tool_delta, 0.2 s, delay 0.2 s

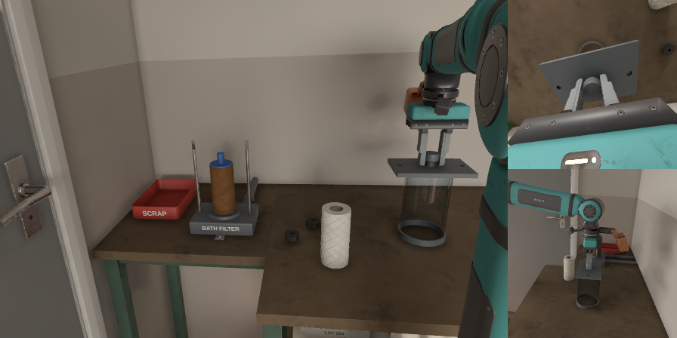R 378 276 769, 0 100 0, -99 0 13, 29. Camera 469, -1 35 94, 100 4 0

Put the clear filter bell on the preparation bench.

R500500504500500500515
